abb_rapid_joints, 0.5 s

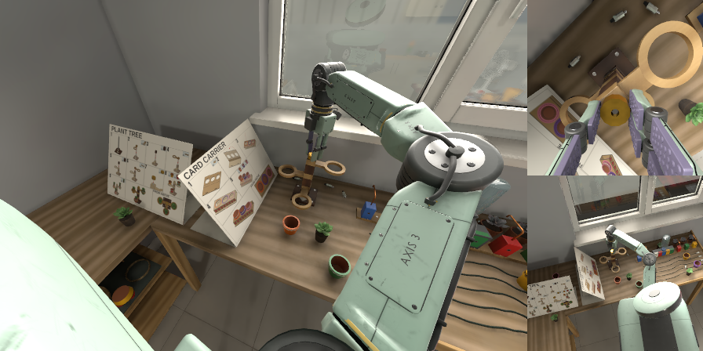R joints 18 115 -92 67 -66 98 81, 796 190 220, 0 0 -100, -50 -87 0, 30. Torso joints 593. Base. Camera 228 45 573, 66 41 -64, 53 -85 0
MoveAbsJ [17.7,115.0,-91.8,67.5,-66.3,97.8,80.9], vmax, fine, tool0;
g_MoveTo 30.3;
Set_torso [593.2];
Set_base [0.0,0.0,0.0];

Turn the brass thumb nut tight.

MoveAbsJ [17.6,116.1,-93.5,67.5,-64.6,96.8,148.4], vmax, fine, tool0;
g_MoveTo 20.5;
Set_base [0.0,0.1,0.0];
